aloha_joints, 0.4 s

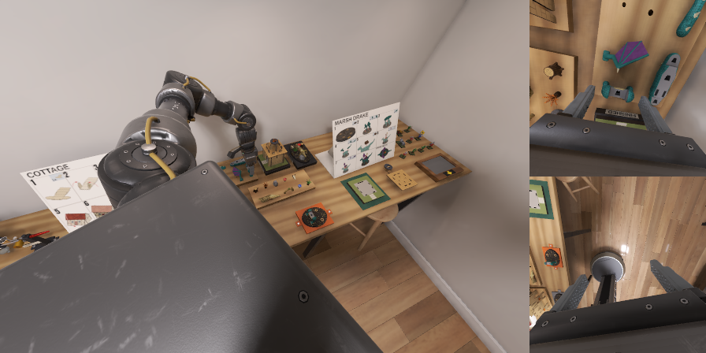R joints 131 33 -122 104 -75 30 156, 513 -280 449, 0 0 -100, 0 -100 0, 110. L joints 72 68 -109 84 -54 -3 88, 413 564 69, 0 0 -100, 32 95 0, 78. Torso joints 922. Base. Head 50 53. Camera 98 58 760, 39 47 -80, 77 -64 0
[1.251, 1.181, -1.901, 1.465, -0.938, -0.055, 1.531, 0.71, 2.280, 0.576, -2.123, 1.816, -1.306, 0.532, 2.717, 1.00, 0.922, 0.000, 0.000, 0.000, 0.880, 0.919]

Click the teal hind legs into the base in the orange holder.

[1.226, 1.152, -1.935, 1.423, -0.880, -0.044, 1.529, 0.71, 2.280, 0.576, -2.124, 1.816, -1.306, 0.532, 2.717, 1.00, 0.922, 0.000, 0.000, 0.000, 0.880, 0.919]
